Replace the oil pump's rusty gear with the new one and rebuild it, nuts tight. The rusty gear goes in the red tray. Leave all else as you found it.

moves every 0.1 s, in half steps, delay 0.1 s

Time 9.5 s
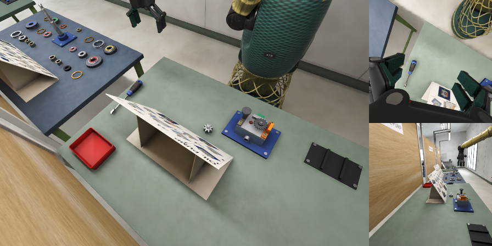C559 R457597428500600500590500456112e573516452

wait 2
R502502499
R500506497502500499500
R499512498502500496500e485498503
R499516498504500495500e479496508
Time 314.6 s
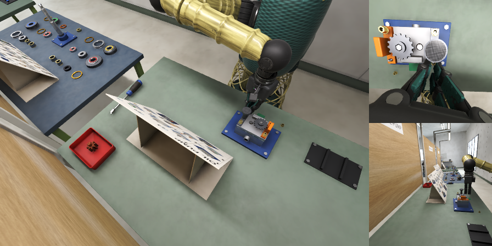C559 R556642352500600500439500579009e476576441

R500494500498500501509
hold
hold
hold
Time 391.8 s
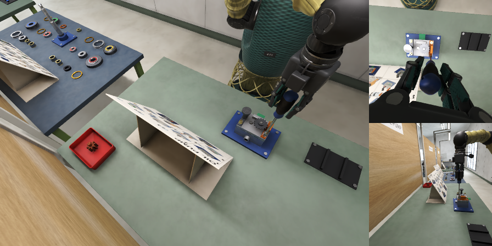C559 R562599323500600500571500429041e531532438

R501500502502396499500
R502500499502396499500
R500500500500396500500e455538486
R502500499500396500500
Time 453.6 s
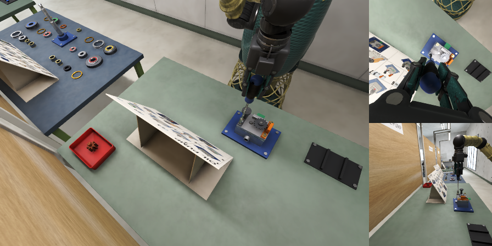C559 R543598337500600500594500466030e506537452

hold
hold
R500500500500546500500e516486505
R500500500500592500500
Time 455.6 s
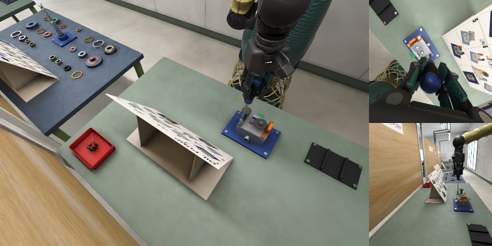C559 R543599337501600499400501500030e561516454

hold
hold
hold
R498502501501500502511
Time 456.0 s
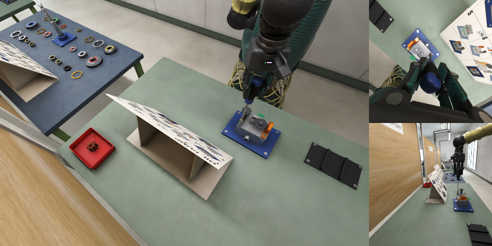C559 R543599337500600499401500511030e571517452

R500502500501500502500
hold
R500500500
R501500502500492500500
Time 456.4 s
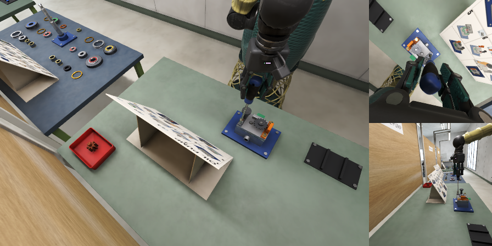C559 R543599337500600500401500511041e571517452

R503500500500456500500
R500500500500418500500
R497500500502400499500e418500513
R500498500502398499500e409506511
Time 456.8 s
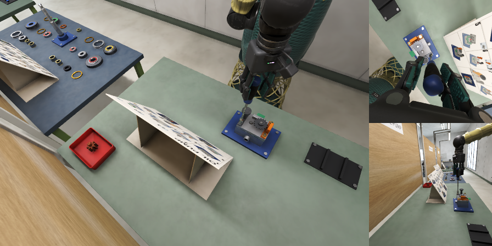C559 R543599337500600500402499480041e564516453

R502498499500398500500
R500500500500396500500e414514508
R500500500500396500500
R500500500502398499500e416520504
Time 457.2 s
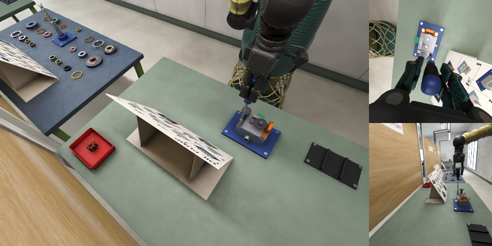C559 R543599337499600500445499417041e546518455

R503498500502398499500
R502498499500398500500e423528499
R500500500500398500500
R500500500502398499500
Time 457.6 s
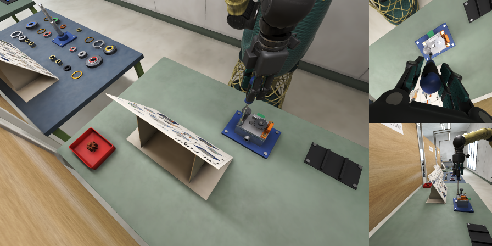C559 R543599337499600500519500402041e529523455

R500500500502398499500e433538492
R502500499502398499500
R500500500502396499500e440540489
R503500500500396500500
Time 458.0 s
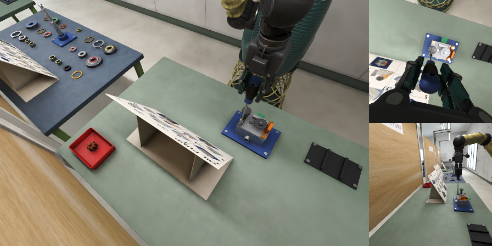C559 R543599337499600500582501443041e515531454

R501500502500398500500e447540489
R500500500502398499500
R499500498502398499500e456542483
R502500499500398500500
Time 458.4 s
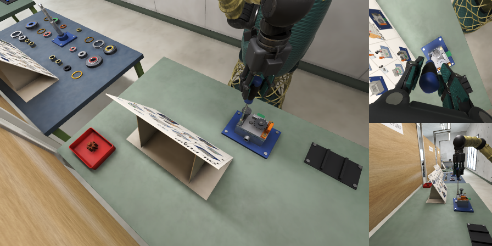C559 R543599337500600500598500518041e503539451

R503500500500398500500e462540485
R501500502500396500500
R500502500500396500500e468540483
R500500500501398502500
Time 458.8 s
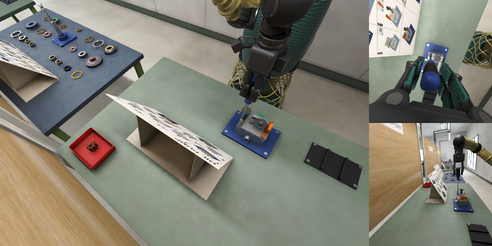C559 R543599337500600500557501582041e495548448

R500498500501398502500e474540482
R502500499502404499500
R500502500502440499500
hold
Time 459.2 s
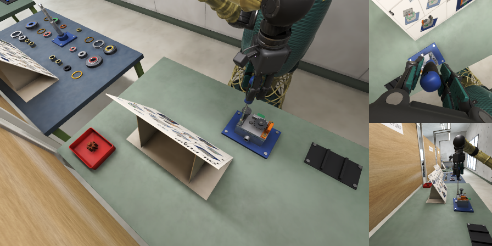C559 R543599337500600500485500599041e490556444

hold
hold
R500500500500500500460
R500500500500500500460
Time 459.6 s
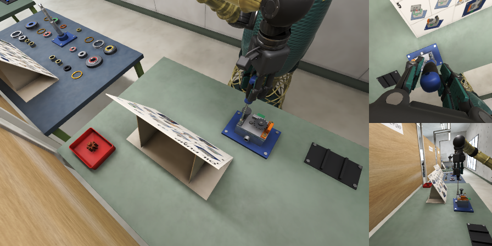C559 R543599337500600500476500597041e489557444

R502498499500500500462
R502500499
R500500500500524500500
R501500502500564500500e511480509
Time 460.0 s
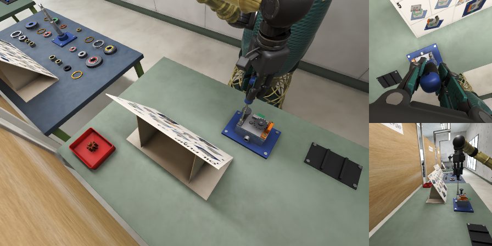C559 R543599337500600500476500597031e489557443

R503500500498592501500
R502500499500602500500e525464514
R502500499500604500500
R500500500500604500500e531462515
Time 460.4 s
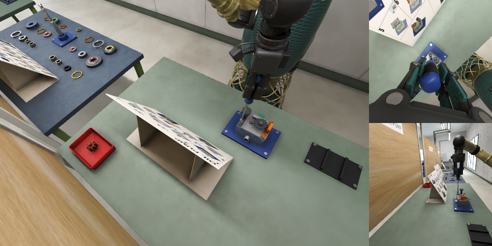C559 R543599337500600500536500593031e493551446

R501500502498602501500
R500500500501602502500e538462515
R502500499501604502500
R502500499501604502500e544460513
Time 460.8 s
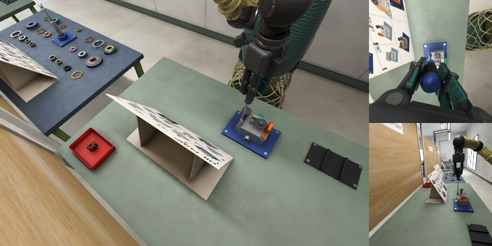C559 R543599337500600499591500541031e500542450

R501502502501602502500
R501502502501602502500e550460511
R503502500501604502500
R502502499501604502500e559464507
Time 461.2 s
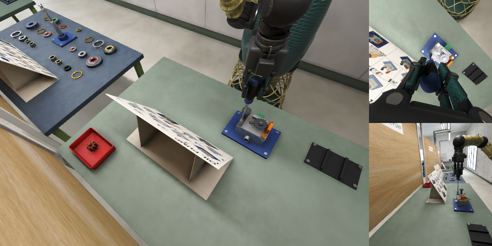C559 R543599337500600499594499465030e510534453

R502502499501602502500
R500502500500602500500
R501502502500604500500e568468505
R503502500501604502500
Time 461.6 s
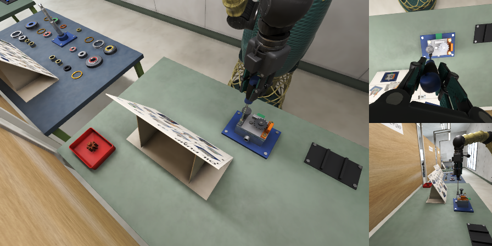C559 R543599337500600499542499409030e523526455

R502502499501602502500e575472498
R502502499501602502500
R500502500501602502500e581478496
R500504500501602502500
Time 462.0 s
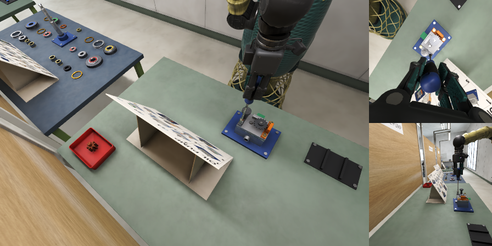C559 R543599337500600499466499406031e539519456

R500504500501604502500e587488491
R501504502501604502500
R501504502502602503500e588496486
R501504502502602503500
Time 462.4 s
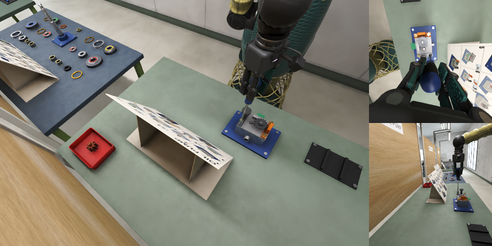C559 R543598337501600499410500457031e557517455

R500504500501580502500
R502502499501538502500
hold
hold
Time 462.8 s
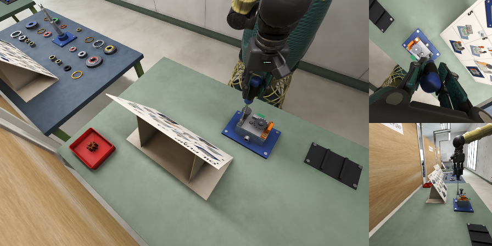C559 R543598337500600499401500511030e570517452

hold
R500502500501500502511
hold
hold
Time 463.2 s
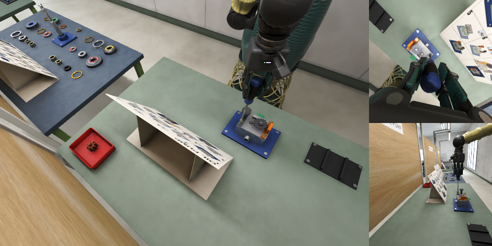C559 R543598337500600499401500512031e571517452

R501500502
R501502502
R502504499
R502504499500476500500
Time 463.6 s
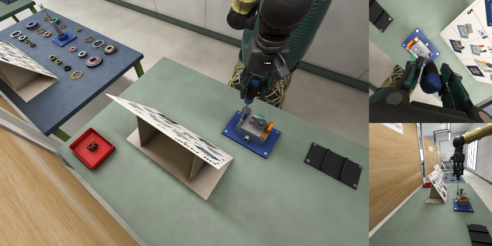C559 R543599337499600500401500512042e571517452

R502502499500434500500
R498500501500406500500
R498500501502398499500e412502514
R501500502502396499500
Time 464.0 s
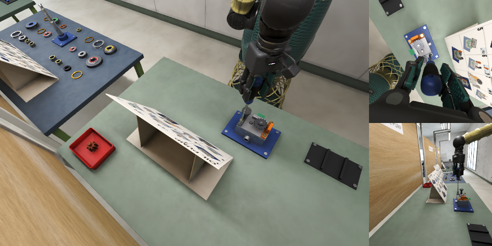C559 R543600337499600500404499470042e562517453

R500498500500398500500e411510510
R500498500500398500500
R502498499500398497500
R502500499502396499500e417524501
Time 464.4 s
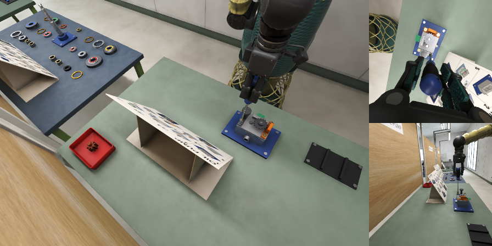C559 R543599337499600500453499412042e543518455

R500500500500398500500
R500500500500398500500
R501500502502396499500e426534494
R503500500502398499500
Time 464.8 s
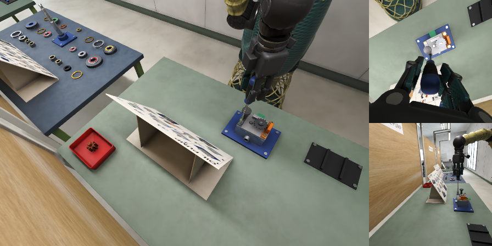C559 R543599337499600500529500404042e527524455

R500502500502398499500e433540489
R502500499500398500500
R500498500500396500500e443540489
R500498500502398499500
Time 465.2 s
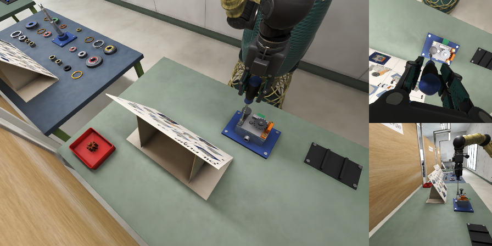C559 R543600337499600500588500452042e513532453

R500500500502398499500e449542485
R502502499500398500500
R500502500500396500500e457540484
R501498502500396500500
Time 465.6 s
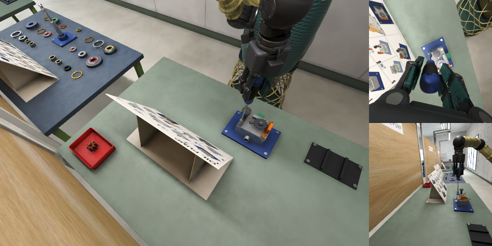C559 R543600337500600500596500527042e502540450

R500500500500398500500e464542484
R502500499501398502500
R502500499501398502500e472540481
R503500500502398499500
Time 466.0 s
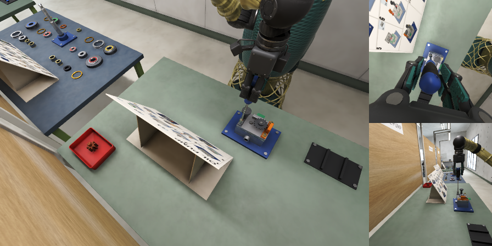C559 R543600337499600500549501587042e494549447

R500502500502396499500e473540483
R500500500500420500500
R500500500500462500500
R501498502
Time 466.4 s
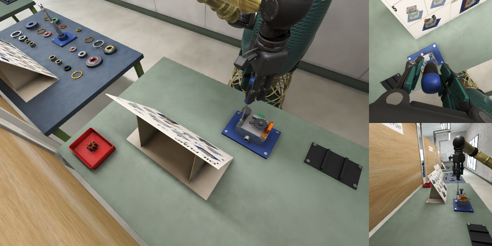C559 R543600337500600500480500598042e489557444

hold
R502500499500500500460
R500500500500500500460
R501500502500500500460
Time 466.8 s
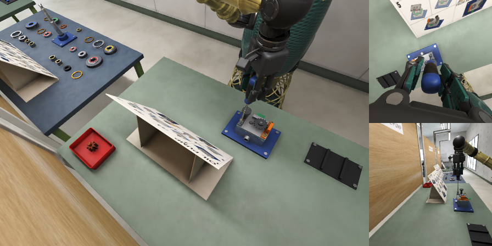C559 R543600337500600500476500597041e489557443

R501500502500500500470
R500500500500508500500
R502500499500544500500e510488503
R502500499500582500500
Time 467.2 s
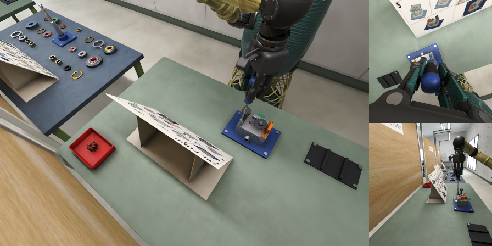C559 R543600337500600499478500598029e489557444

R503500500500600500500e525464514
R501500502500602500500
R500500500500602500500e531462512
R502500499501604502500
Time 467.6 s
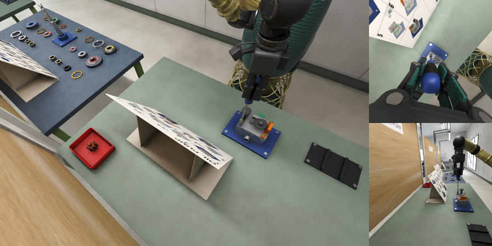C559 R543600337500600499545501589029e494550447

R503500500501604502500e535462511
R503500500500602500500
R500500500500602500500
R500500500500602500500e544462513
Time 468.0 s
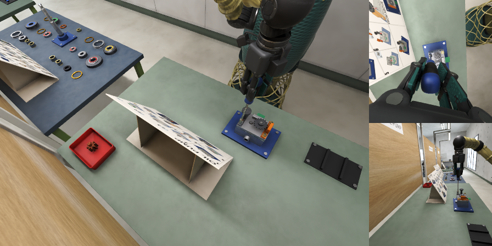C559 R543600337500600500595501532029e501541450

R503500500501604502500
R500500500501604502500e553460511
R500500500501604502500
R500502500501602502500e560464508
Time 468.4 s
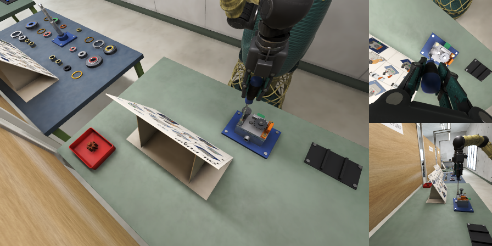C559 R543599337500600500590499456029e511533453

R500502500501602502500
R500502500501602502500e568466505
R500502500501604502500
R501502502501604502500e574472501
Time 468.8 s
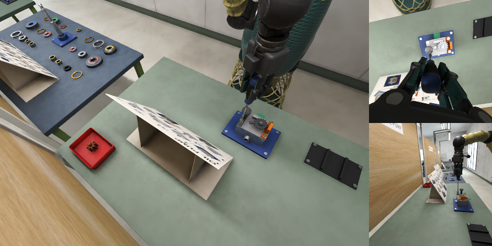C559 R543599337500600499533499406029e525525455

R503502500501602502500
R500502500503602500500e578478495
R500502500501602502500
R501502502501604502500e584484494
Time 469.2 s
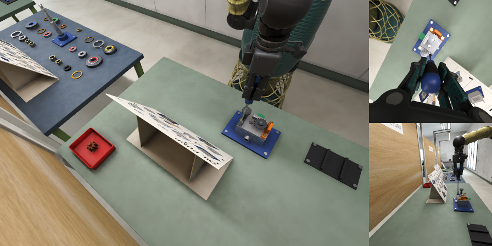C559 R543599337500600500457500410028e541519455

R503502500500604503500
R502502499500602503500e588492488
R502502499500602503500
R500502500500596503500
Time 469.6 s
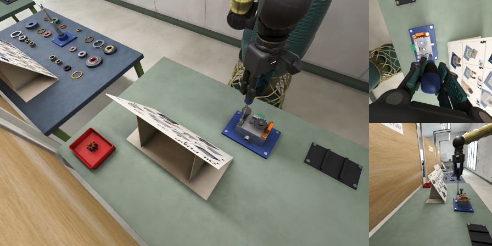C559 R543599337501600500406501466028e559517454

R500502500501560504500
R502502499502520503500
hold
R498502501
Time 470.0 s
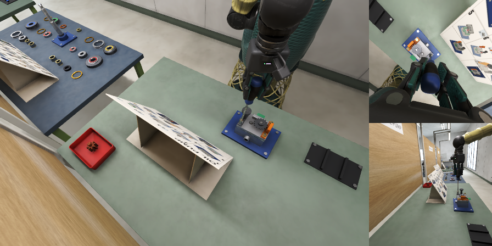C559 R543599337500600500401500511028e571517452

R500502500501500502514
R500502500
hold
hold
